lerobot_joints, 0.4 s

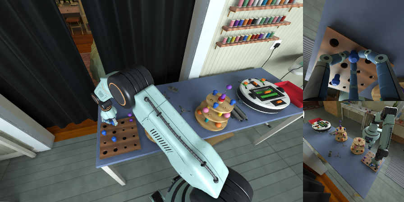R joints -16 49 79 -3 44 123, 556 167 46, 1 0 -100, -26 -97 0, 26, tips 0 -20 147, 19 11 147, -18 11 147. Torso joints 277. Base. Camera 40 170 745, 58 -34 -74, -51 -86 0
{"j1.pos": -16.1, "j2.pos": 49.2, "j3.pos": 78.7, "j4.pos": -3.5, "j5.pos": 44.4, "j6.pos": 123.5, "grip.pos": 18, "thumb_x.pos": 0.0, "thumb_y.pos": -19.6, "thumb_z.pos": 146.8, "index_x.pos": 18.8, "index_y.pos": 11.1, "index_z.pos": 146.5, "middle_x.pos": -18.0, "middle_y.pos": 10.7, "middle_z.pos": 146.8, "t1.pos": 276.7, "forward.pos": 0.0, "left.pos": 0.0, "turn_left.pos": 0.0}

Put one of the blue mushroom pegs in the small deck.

{"j1.pos": -16.1, "j2.pos": 49.2, "j3.pos": 78.7, "j4.pos": -3.5, "j5.pos": 44.5, "j6.pos": 123.5, "grip.pos": 5, "thumb_x.pos": 0.0, "thumb_y.pos": -2.0, "thumb_z.pos": 138.4, "index_x.pos": -1.3, "index_y.pos": -1.2, "index_z.pos": 134.6, "middle_x.pos": 3.5, "middle_y.pos": -1.6, "middle_z.pos": 133.9, "t1.pos": 276.7, "forward.pos": 0.2, "left.pos": -0.1, "turn_left.pos": 0.0}
